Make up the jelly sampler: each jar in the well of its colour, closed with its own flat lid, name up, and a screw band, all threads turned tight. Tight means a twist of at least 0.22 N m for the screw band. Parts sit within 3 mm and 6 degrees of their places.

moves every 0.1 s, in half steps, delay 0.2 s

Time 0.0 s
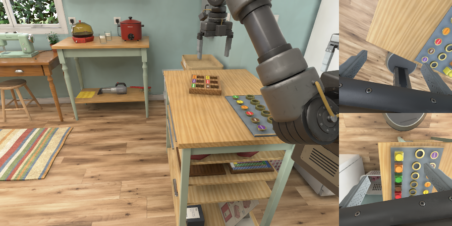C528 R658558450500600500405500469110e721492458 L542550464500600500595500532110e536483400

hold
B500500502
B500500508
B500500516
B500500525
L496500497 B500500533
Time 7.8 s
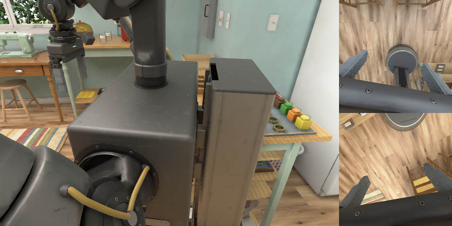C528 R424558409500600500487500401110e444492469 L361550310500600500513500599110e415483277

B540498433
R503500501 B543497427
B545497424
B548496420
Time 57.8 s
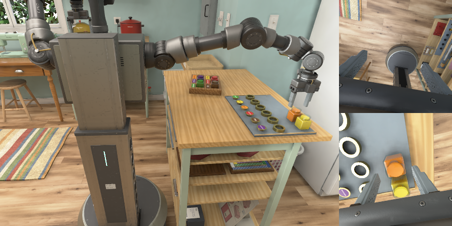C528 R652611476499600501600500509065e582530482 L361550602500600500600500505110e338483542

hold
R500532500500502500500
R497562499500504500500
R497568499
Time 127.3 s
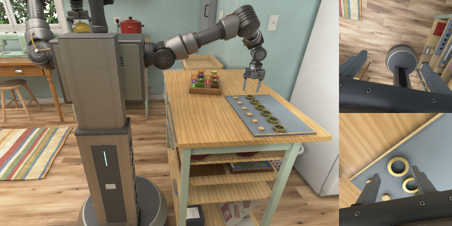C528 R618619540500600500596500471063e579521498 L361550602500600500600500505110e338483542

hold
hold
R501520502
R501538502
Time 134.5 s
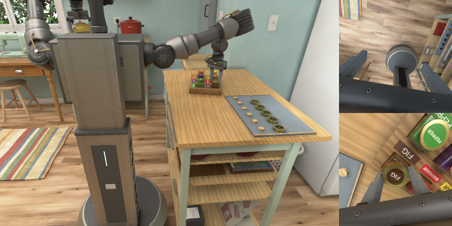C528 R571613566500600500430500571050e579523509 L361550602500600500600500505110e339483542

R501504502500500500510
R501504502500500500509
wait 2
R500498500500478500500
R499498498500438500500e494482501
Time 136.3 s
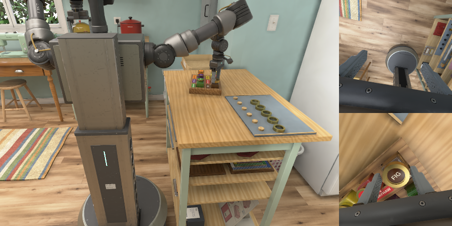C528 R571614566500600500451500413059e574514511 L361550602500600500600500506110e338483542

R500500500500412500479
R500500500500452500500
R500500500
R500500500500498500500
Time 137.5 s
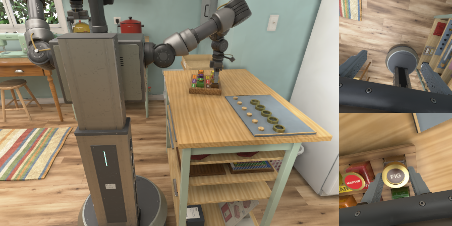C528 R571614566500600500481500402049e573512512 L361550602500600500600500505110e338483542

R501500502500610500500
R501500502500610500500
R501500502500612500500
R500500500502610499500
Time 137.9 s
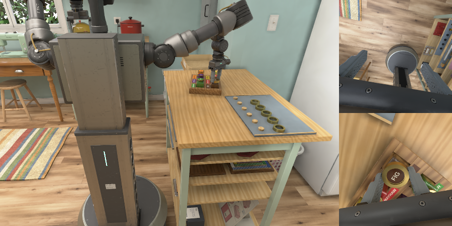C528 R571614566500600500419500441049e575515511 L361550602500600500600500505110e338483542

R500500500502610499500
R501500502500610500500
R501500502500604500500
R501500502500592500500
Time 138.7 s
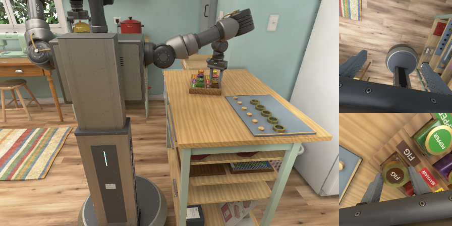C528 R571614566500600500424500565050e579523509 L361550602500600500600500505110e338483542

hold
hold
R500500500500514500500
R500500500500526500500
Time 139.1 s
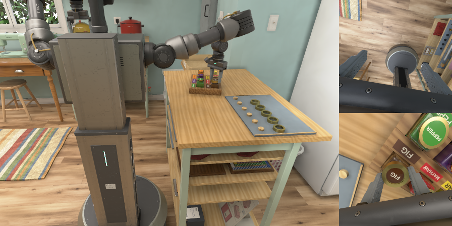C528 R571614566500600500432500574050e579524509 L361550602500600500600500505110e338483542

R500500500500524500500
hold
hold
hold
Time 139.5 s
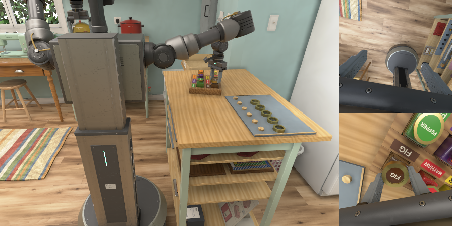C528 R571614566500600500442500581049e579525509 L361550602500600500600500505110e338483542

R500500500500502500515
hold
hold
hold
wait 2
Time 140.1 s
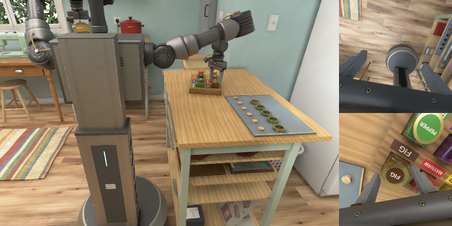C528 R571614566500600500442500582064e579525509 L361550602500600500600500505110e338483542

R497482499e495482498
R497452499e486458494
R513438487500482500500e477436480
R540454464500452500500e482448460
R565482443500428500500e493470445
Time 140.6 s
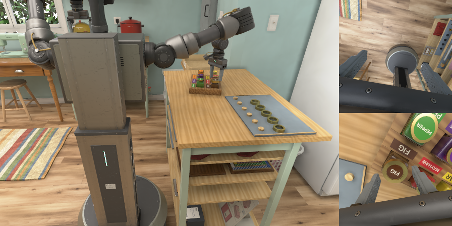C528 R571609566500600500442500581064e578521508 L361550602500600500600500506110e338483542

R581504433500418500500
R584520431500416500500
R582524430499416498500
R580526431499416498500
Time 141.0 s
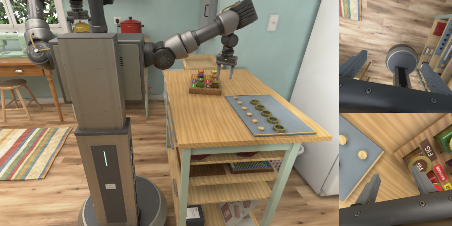C528 R581605557500600501415500552064e576514499 L361550602500600500600500506110e338483542

R578526432499416498500
R578530432499416498500
R580532431499416498500
R581534433499416498500
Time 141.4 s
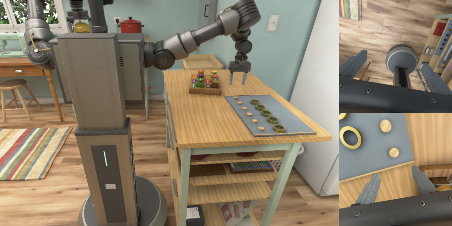C528 R597610543500600500400500498064e576513491 L361551602500600500600500506110e338483542

R579536434500416500500e501504506
R569534441500424500500
R553530454499436498500
R533522472499456498500
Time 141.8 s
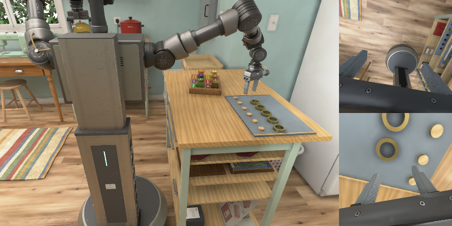C528 R613617530499600500417500444064e576513490 L361550602500600500600500505110e338483542

R515512486499478498500
hold
hold
R498498501502500499500
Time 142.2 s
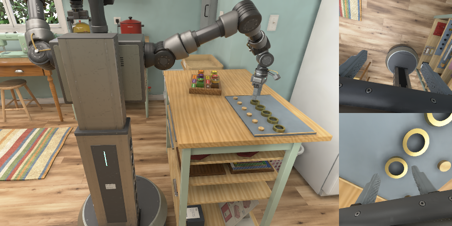C528 R621622523500600500440500420064e577515492 L361550602500600500600500505110e338483542

hold
R500500500500500500500
hold
hold
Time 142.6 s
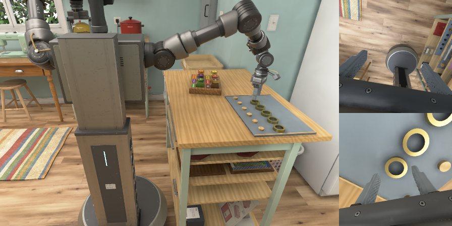C528 R621622523500600500440500420064e577515491 L361550602500600500600500505110e338483542

R499520498
R500540496
R500546496
R500532500
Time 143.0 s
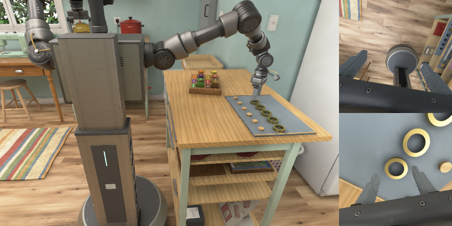C528 R621624523500600500440500420064e577516491 L361551602500600500600500505110e338483542

R500516500
R497506499500500500473
R497502499
hold
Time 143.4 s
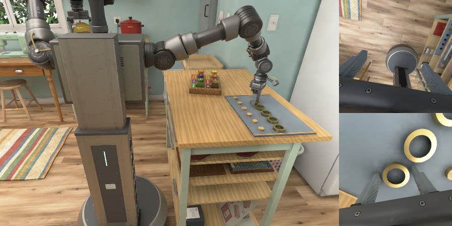C528 R621630522500600500440500420064e579520492 L361550602500600500600500505110e338483542

hold
hold
hold
R500496500
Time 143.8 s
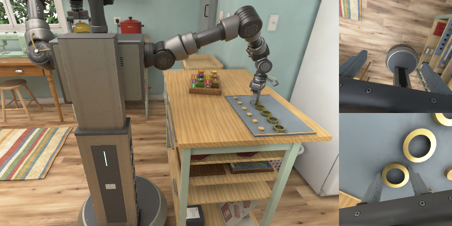C528 R621630522500600500440500420050e579521492 L361550602500600500600500505110e338483542

R499480503
R496460506500492500500
R487442515500456500500
R478434527500416500500
R467438541500392500500
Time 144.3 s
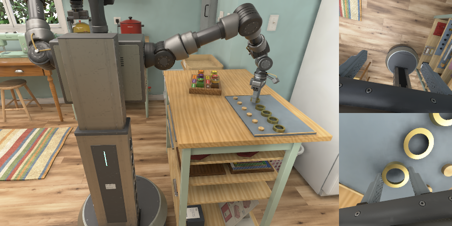C528 R620625523500600500443500418050e578518492 L361550602500600500600500505110e338483542

R461450553500388500500
R457462557500388500500
R456468560501386502500
R454474561501386502500
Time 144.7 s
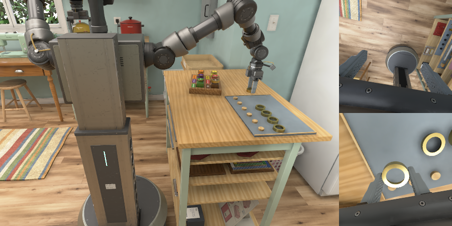C528 R614614532501600500511500401050e572507497 L361550602500600500600500506110e338483542

R452476562500388500500e463464561
R452480564500386500500
R450484565500386500500
R451488567501386502500
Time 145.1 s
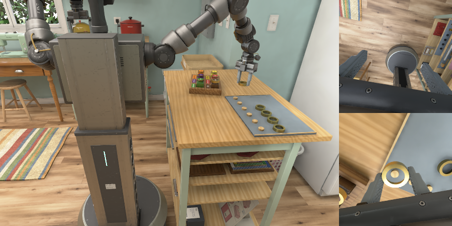C528 R605609544501600500577499436050e566499508 L361550602500600500600500505110e338483542

R452490564500388500500
R452492564500386500500e478492537
R450492565500386500500e495502518
R450494565501386502500e505510511
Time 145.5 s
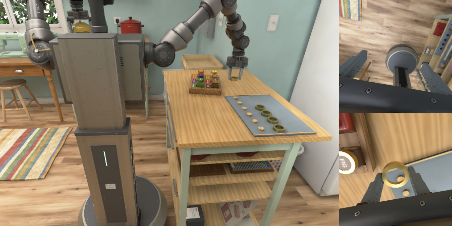C528 R595607557500600500600500508050e558495520 L361550602500600500600500505110e338483542

R452496564501386502500e503512519
R452500564500386500500e500514527
R451500567500386500500e497516530
R451502567500386500500e484510544
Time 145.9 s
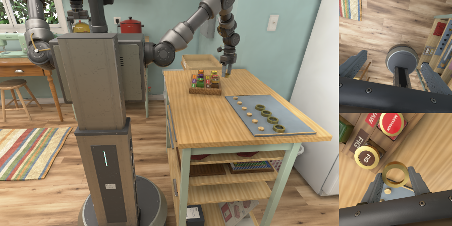C528 R586606570500600500565500576050e558496524 L361550602500600500600500506110e338483542

R453504563500390500500e469502555
R459506552500404500500
R469508540501424502500
R484506521501456502500
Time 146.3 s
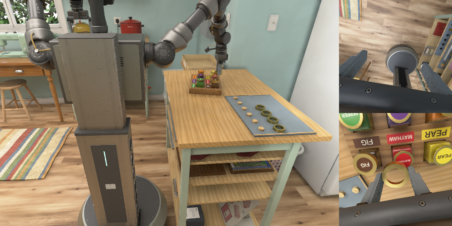C528 R578606581500600500504500600050e555497532 L361550602500600500600500505110e338483542

hold
hold
R501500497500500500500
hold
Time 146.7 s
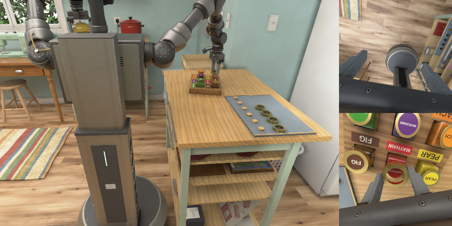C528 R573607586500600500468500595050e551497538 L361551602500600500600500505110e338483542

hold
hold
hold
hold
hold
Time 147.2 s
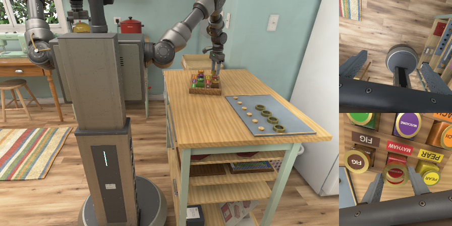C528 R573608586500600500468500595050e551497538 L361550602500600500600500505110e338483542

R502510499
R504518500
R504522500
R503520501
R500518500
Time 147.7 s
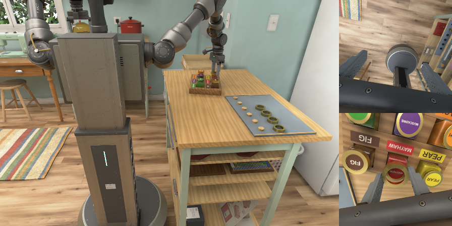C528 R574610586500600500468500595050e551499539 L361550602500600500600500505110e338483542

R497514499502506499500
R499508498502544499500
R500504500500588500500
R500506500500616500500
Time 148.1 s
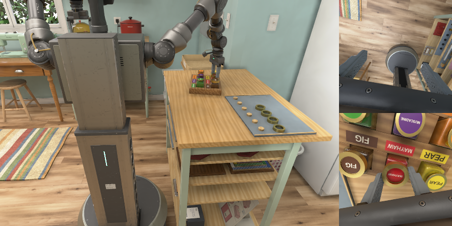C528 R574613586500600500472500596050e553501540 L361550602500600500600500505110e338483542

R500504500500622500500
R500504500500622500500
R500504500501622502500
R500504500500624500500
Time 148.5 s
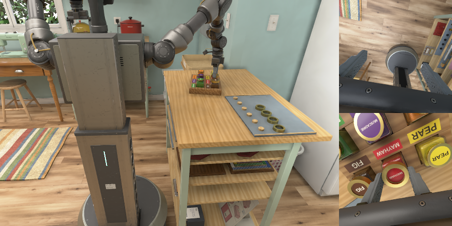C528 R574613586500600500544500590050e557503537 L361550602500600500600500505110e338483542

R500504500500622500500
R501504502500624500500
R501504502502624499500
R501504502502624499500
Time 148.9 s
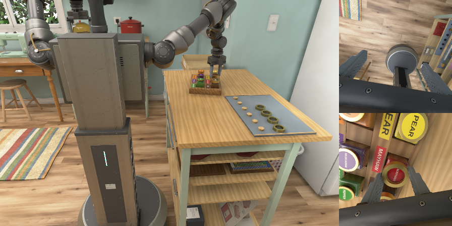C528 R574613586500600500596500529050e561507534 L361550602500600500600500505110e338483542

R502504499500622500500
R502504499500622500500
R502504499500622500500
R502504499500624500500
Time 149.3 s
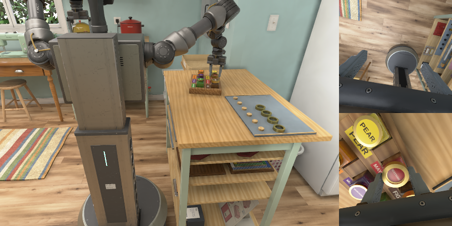C528 R574613586500600500586500450050e566512532 L361550602500600500600500506110e338483542

R502504499500622500500
R502504499500624500500
R504504498500624500500
R504504498500622500500
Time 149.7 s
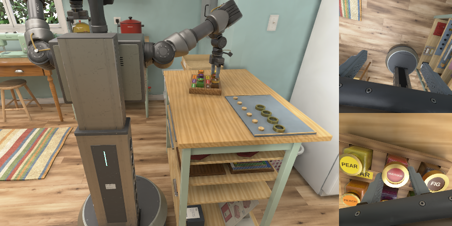C528 R574613586500600500522500402050e569516530 L361550602500600500600500506110e338483542

R504504498500622500500
R502504499500624500500
R502504499500624500500
R504504498500622500500
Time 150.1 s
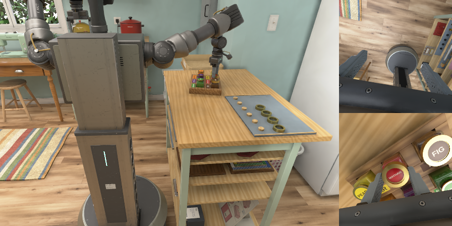C528 R574613586500600500444500417050e572520529 L361550602500600500600500506110e338483542

R504504498500622500500
R504504498500622500500
R502504499499622498500e501506502
R502504499500622500500
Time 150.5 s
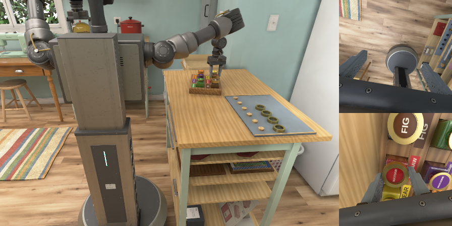C528 R574613586500600500401500485050e574524528 L361551602500600500600500505110e338483542

R501504497500616500500
R501504497500578500500
hold
R501502497500508500500
